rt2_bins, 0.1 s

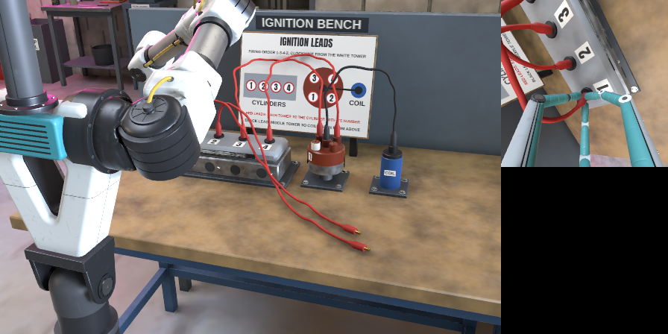R 699 99 129, 43 -9 -90, -45 84 -30, 10, tips 0 -12 198, 7 3 196, -11 8 198. Base. Camera -615 -610 699, 84 34 -43, 36 -93 -4

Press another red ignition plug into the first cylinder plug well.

0 128 128 127 128 128 128 218 128 128 128 128 128 128 128 128 128 128 128 128
